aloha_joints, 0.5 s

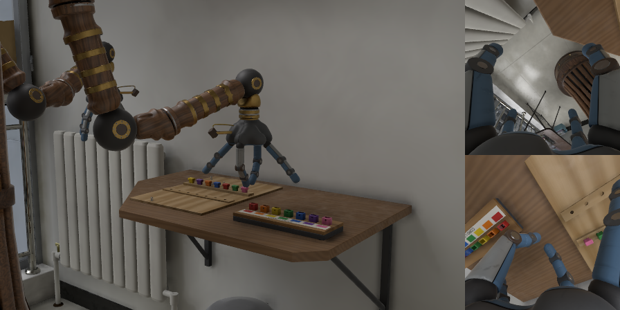R joints 70 10 -38 103 6 -111 -31, 489 -543 85, -1 -1 -100, 100 1 -1, 16, tips 0 -18 179, 146 0 158, 0 18 179, -146 0 157. L joints -68 29 66 106 -29 -116 81, 592 85 175, 0 0 -100, 0 -100 0, 195, tips 0 110 179, 110 0 179, 0 -110 179, -110 0 179. Torso joints 519. Camera -939 -1260 432, 87 47 -17, 48 -88 0
[-1.179, 0.501, 1.155, 1.858, -0.509, -2.018, 1.408, 1.00, 0.000, 0.110, 0.179, 0.110, 0.000, 0.179, 0.000, -0.110, 0.179, -0.110, 0.000, 0.179, 1.217, 0.177, -0.664, 1.797, 0.107, -1.935, -0.534, 0.08, 0.000, -0.018, 0.179, 0.146, 0.000, 0.158, 0.000, 0.018, 0.179, -0.146, 0.000, 0.157, 0.519]

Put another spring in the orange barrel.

[-1.180, 0.501, 1.156, 1.860, -0.509, -2.019, 1.407, 1.00, 0.000, 0.110, 0.179, 0.110, 0.000, 0.179, 0.000, -0.110, 0.179, -0.110, 0.000, 0.179, 1.027, 0.343, -0.781, 1.635, 0.248, -1.873, -0.554, 0.08, 0.000, -0.018, 0.179, 0.145, 0.000, 0.158, 0.000, 0.018, 0.179, -0.146, 0.000, 0.157, 0.519]
